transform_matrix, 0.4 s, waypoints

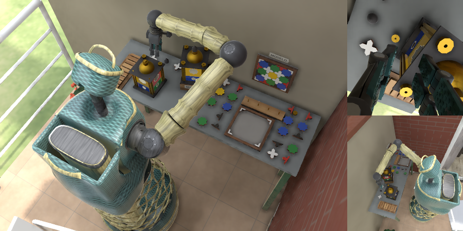R 598 95 212, -8 7 -99, -97 -24 6, 34. Base. Camera -401 -694 1678, 40 29 -87, 49 -87 -6
matrix: 0.234 -0.969 -0.077 0.598 -0.969 -0.239 0.067 0.095 -0.083 0.059 -0.995 0.212; gripper: 0.034
base: 0.000 0.000 0.000

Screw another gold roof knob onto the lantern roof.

matrix: 0.716 -0.681 -0.155 0.604 -0.680 -0.730 0.069 0.103 -0.160 0.056 -0.986 0.208
